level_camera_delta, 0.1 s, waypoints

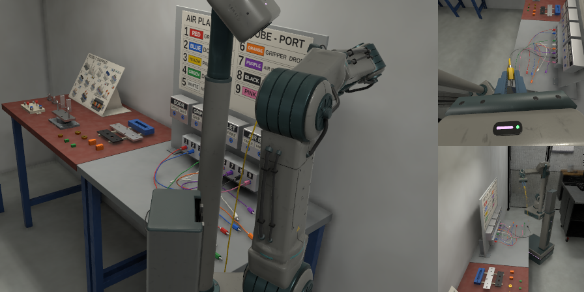R 185 320 979, -63 67 39, 53 1 85, 15. Base. Camera 1686, 3 40 92, 100 -8 0

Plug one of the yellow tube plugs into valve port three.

R500501501500500500485 B500500500
